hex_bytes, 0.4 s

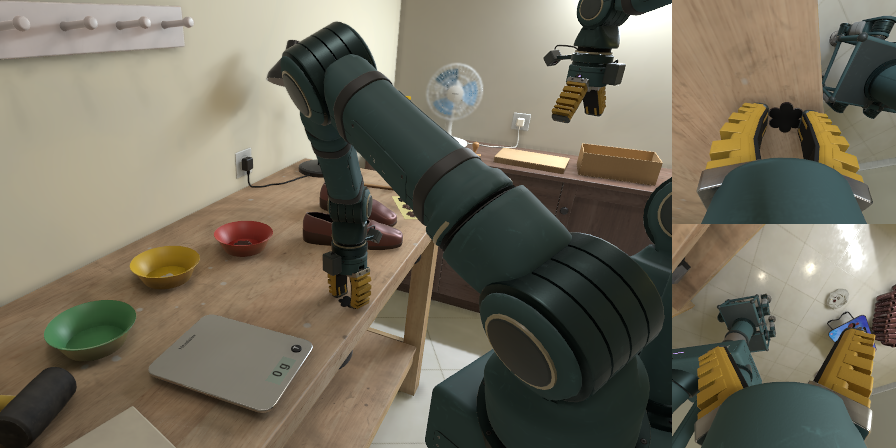R 475 176 918, 0 100 0, 79 0 62, 87. L 44 522 803, 3 100 -3, 66 -4 -75, 35. Camera 536, 1 41 91, 100 -3 0

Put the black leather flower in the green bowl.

80080080080080080000A78593780D7ED7FA7ED9E9
